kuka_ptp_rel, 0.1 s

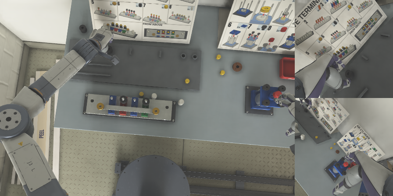R joints 87 95 -88 126 79 -53 17, 439 -373 233, 0 0 -100, 95 30 0, 96, tips 15 -12 123, 21 106 124, 4 106 125, -13 107 122, -28 104 102. L joints 79 43 -104 72 71 -32 27, 688 269 59, 0 0 -100, -97 26 0, 25, tips 15 -19 124, 15 -75 125, 6 -44 74, -10 -40 66, -22 -39 60. Torso joints 734. Camera 325 86 1078, 16 0 -99, 9 -100 1

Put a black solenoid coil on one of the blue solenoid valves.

L: PTP_REL {A1 0.01, A2 0.01, A3 0.00, A4 0.04, A5 -0.06, A6 -0.02, A7 0.06}
L: GRIP(25.1)
